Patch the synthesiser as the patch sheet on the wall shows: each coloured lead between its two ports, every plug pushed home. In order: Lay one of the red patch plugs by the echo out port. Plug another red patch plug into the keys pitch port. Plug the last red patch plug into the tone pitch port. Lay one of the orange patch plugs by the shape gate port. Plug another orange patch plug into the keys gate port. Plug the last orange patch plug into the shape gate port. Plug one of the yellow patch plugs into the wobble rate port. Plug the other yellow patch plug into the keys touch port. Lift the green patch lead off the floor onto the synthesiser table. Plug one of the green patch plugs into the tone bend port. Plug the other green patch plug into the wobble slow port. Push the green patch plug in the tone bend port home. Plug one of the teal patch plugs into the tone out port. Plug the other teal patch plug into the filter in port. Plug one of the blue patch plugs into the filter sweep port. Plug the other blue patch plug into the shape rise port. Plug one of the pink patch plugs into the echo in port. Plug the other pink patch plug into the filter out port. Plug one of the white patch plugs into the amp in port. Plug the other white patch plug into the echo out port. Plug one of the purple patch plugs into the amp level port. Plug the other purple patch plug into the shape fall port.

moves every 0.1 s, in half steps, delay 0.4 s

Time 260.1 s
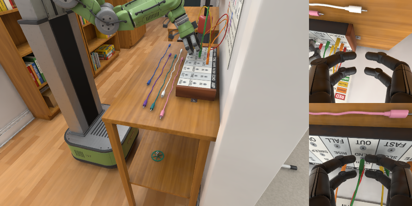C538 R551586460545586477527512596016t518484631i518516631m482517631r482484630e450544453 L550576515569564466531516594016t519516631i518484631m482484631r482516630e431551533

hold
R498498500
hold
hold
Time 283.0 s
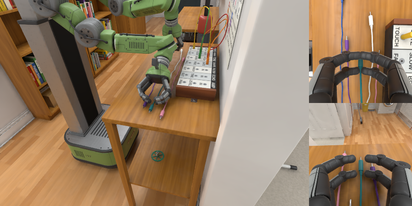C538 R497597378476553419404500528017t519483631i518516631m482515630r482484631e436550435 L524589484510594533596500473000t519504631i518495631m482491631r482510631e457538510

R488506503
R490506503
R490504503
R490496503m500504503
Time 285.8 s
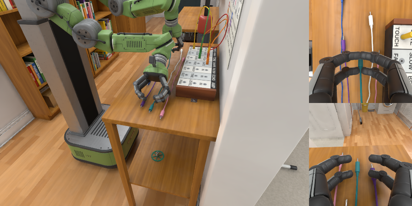C538 R494595379476553419404500529029t519477631i518523631m482523630r482477631e434550436 L524589484510594533596500473000t519504631i518495631m482491631r482510631e457538510

Rt500499500i500499500m500499500r500501500
Rt500503498i500494497m500494497r500506497
Rt500502500i500499500m500499500r500501500
Rt500503498i500496498m500496498r500504498
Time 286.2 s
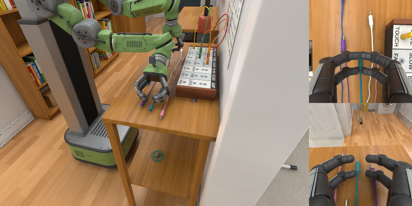C538 R494595379476553419404500529020t519481631i518517631m482517630r482483631e434550436 L524589484510594533596500473000t519504631i518495631m482491631r482510631e457538510

R500498502500500498500t500501501i500502502m500502502r500498502
R504502500498500496500i500502501m500502501r500498501
R508504499497500494500
R510506499497500492500
R510508499
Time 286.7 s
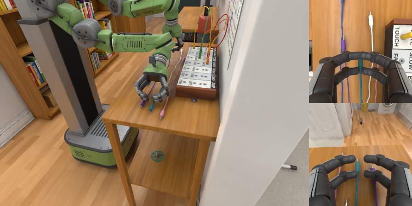C538 R494595379476553419404500529014t519484630i518514630m482514629r482486629e434550436 L524589484510594533596500473000t519504631i518495631m482491631r482510631e457538510

R512510497500500496500
R514510496
R506512497
R500510498m500501501
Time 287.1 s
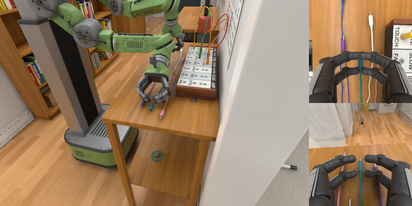C538 R496596379478553418404504529015t519484631i518516631m482516630r482484630e434550436 L524589484510594533596500473000t519504631i518495631m482491631r482510631e457538510

hold
hold
hold
hold
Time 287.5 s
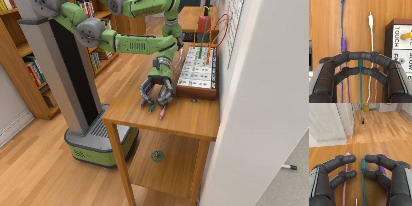C538 R499599378478553418404505529016t519484631i518516631m482515630r482484630e437550435 L524589484510594533596500473000t519504631i518495631m482491631r482510631e457538510

Rt500501500i500499500m500499501r500501500
Rt500505500i500495500m500495500r500505500
hold
Rt500505500i500495500m500495500r500505500
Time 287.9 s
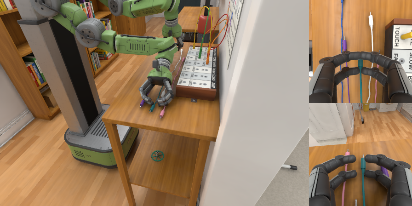C538 R499599378478553418404506529016t519484631i518516631m482516630r482484630e437550435 L524589484510594533596500473000t519504631i518495631m482491631r482510631e457538510

Rt500504500i500495500m500495500r500505500
Rt500503500i500495500m500495500r500505500
Rt500504500i500495500m500495500r500505500
Rt500504500i500495500m500500499r500501500
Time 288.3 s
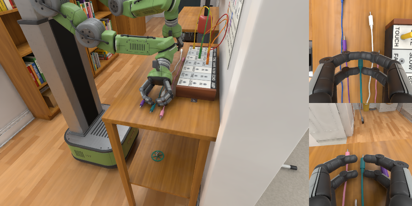C538 R499599378478553418404506529009t519488631i518513631m482513631r482487631e437550435 L524589484510594533596500473000t519504631i518495631m482491631r482510631e457538510

Rt500504499i500495499m500500499r500500499
Rt500505499i500494499m500500499
Rt500506499i500494499
hold
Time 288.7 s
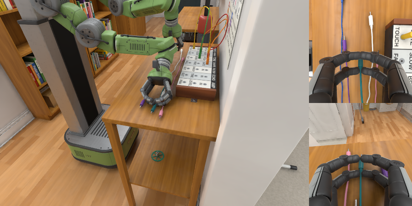C538 R499599378478553418404506529000t519492631i518507631m482509631r482491631e437550435 L524589484510594533596500473000t519504631i518495631m482491631r482510631e457538510

Rt500504496i500493495m500495497r500505497
Rt500505495i500491494m500493497r500507497
hold
Rt500506496i500490495m500493497r500507497
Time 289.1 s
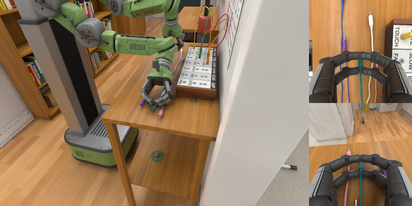C538 R499599378478553418404506529000t519494632i518506633m482510631r482491631e437550435 L524589484510594533596500473000t519504631i518495631m482491631r482510631e457538510

Ri500490494m500492496r500508496
R498494500t500507495i500489493m500491495r500509495 L500498502500498500500
R498486502502500500500i500488493m500490495r500510495 L500498504
R500480504506500497500t500508494i500487492m500490494r500511494 L501496508498496500500
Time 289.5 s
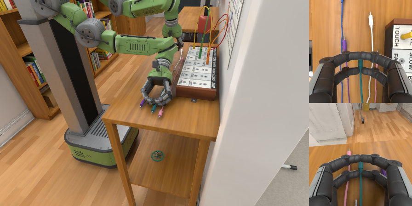C538 R499599378478553418404506529000t519495632i518506632m482509630r482491631e437550435 L524589484510594533596500473000t519504631i518495631m482491631r482510631e457538510

R499478506510502497500m500489494 L501496512498494500500
R501478508515504494500t500509494i500486491m500488493r500512493 L504496514498492500500
R499482512521506494500i500485490m500487492r500513492 L504496514496492500500
R500484514525508491500t500510493m500486492 L505496513496492500500
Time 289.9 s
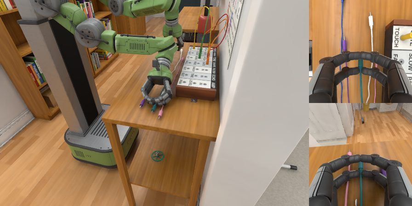C538 R499598378479553418404506529000t519495632i518505632m482509631r482491631e437550435 L525589484509594533596500473000t519504631i518495631m482491631r482510631e457538510

R502482514527508491500i500484489m500486491r500514491 L504496514498492500500
R501484512527508491500t500511492i500483488m500485490r500515490 L504496514498494500500
R502484514525508491500i500482488m500484490r500516490 L504496514496494500500
R500484514525506491500t500512491i500482487m500483489r500517489 L505496513496492500500
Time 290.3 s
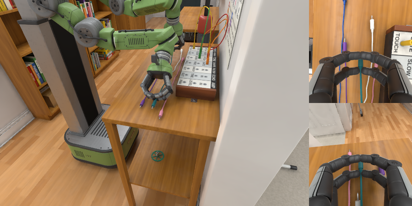C538 R499594380479563425405506532000t519495631i518505632m482509631r482492631e436549434 L526588486507595531598500479000t519504631i518495631m482491631r482510631e458537511

R500484514527506491500i500481486r500517488 L504496514498492500500
R500486514527508491500t500513491i500480486m500482488r500518488 L504496514498492500500
R500484514527508491500t500513490i500479485m500481487r500519487 L504496514496492500500
R500484516527508491500t500514490 L504496514496492500500
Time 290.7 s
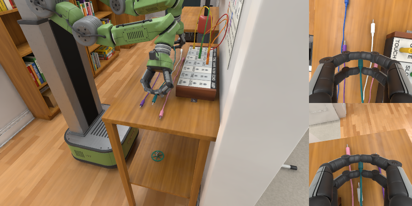C538 R500592383480578441408505538000t519495631i518505632m482509631r482492631e436547432 L527588489505595529599500484000t519504631i518495631m482491631r482510631e459537513

R502486516527508491500t500514489i500478484m500480486r500520486 L503496512496490500500
R502486520525510491500t500515489i500477483m500479485r500521485 L504492514494486499500
R503484524521514490500t500515488i500477482r500521484 L502490514490482497500
R503484530519522488500t500516488i500476482m500478484r500522484 L500488514485478496500
